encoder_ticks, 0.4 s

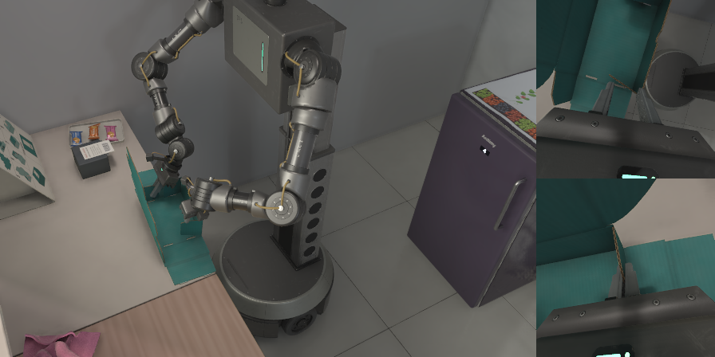R joints 49 19 -115 87 -12 -66 129, 457 -126 36, 58 -4 -81, -8 -100 0, 2. L joints 30 30 -59 97 -64 -33 33, 403 113 106, 6 -41 -91, -100 2 -7, 40. Torso joints 908. Base. Camera 855 1274 1457, -39 -61 -69, -86 51 3
2600,2264,735,3040,1909,1292,3512,2,2394,2393,1381,3153,1324,1669,2422,40,908,0,0,2048

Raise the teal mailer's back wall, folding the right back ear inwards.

2594,2263,747,3022,1893,1323,3509,0,2335,2464,1474,3051,1463,1870,2326,40,908,0,0,2048
